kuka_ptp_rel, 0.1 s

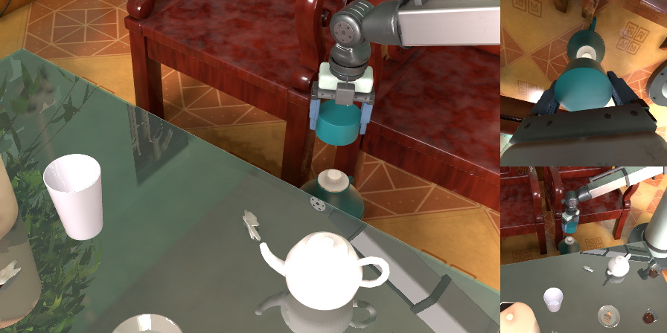R joints 93 67 170 172 0 -67 -122, 15 -774 449, 0 0 -100, -49 87 0, 84. Camera 899 -381 1225, -60 -40 -69, -58 81 3

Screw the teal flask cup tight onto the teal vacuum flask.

PTP_REL {A1 0.25, A2 -1.39, A3 4.3, A4 4.2, A5 0.01, A6 1.39, A7 -0.25}
GRIP(75.0)
